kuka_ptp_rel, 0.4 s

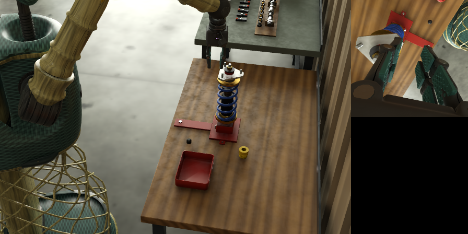R joints 152 -4 19 97 -7 -56 126, 729 -20 375, -1 0 -100, -97 23 1, 34. Torso joints 578. Base. Camera 279 -1698 1490, 13 77 -63, 98 -17 0

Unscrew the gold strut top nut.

PTP_REL {A1 -5.41, A2 -3.59, A3 -2.59, A4 -9.24, A5 3.17, A6 -2.47, A7 4.97}
